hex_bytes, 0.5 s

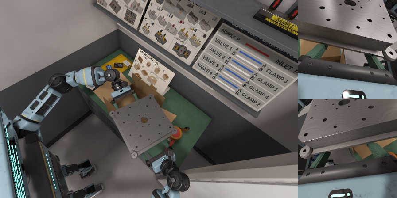R 100 738 146, -43 51 74, 87 1 50, 110. L -30 740 354, 49 51 -70, -83 1 -56, 110. Base. Camera 2038, 10 87 49, 99 -11 0

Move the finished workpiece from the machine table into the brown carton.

80080080080080080000080080080080080080000580080088C
